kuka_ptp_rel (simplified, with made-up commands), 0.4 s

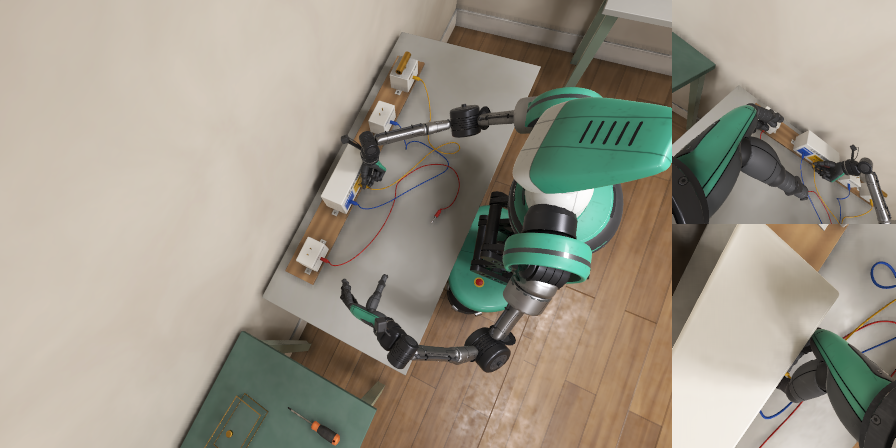R joints 63 9 -43 59 51 -96 139, 609 -28 59, 16 72 -67, -25 -63 -73, 7, tips 15 38 122, 23 61 125, 6 60 124, -10 43 56, -22 42 51. L joints 22 49 31 107 89 -86 61, 478 362 360, 21 -91 -36, -92 -31 25, 96, tips 15 12 123, 21 -106 124, 4 -106 125, -13 -107 122, -28 -104 102. Torso joints 252. Base. Camera 309 477 1402, 26 -23 -94, -95 -26 -20

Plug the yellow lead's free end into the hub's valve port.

R: PTP_REL {A1 1.16, A2 -1.10, A3 -0.05, A4 -3.00, A5 -0.17, A6 0.79, A7 -1.15}
R: GRIP(0.0)
R: SET_thumb({thumb_x 1.0, thumb_y 6.3, thumb_z -1.5})
R: SET_index({index_x 0.0, index_y -3.6, index_z -0.9})
R: SET_middle({middle_x -0.7, middle_y -2.4, middle_z -1.1})
L: PTP_REL {A1 0.09, A2 0.04, A3 -0.18, A4 -0.13, A5 -0.03, A6 0.07, A7 -0.03}
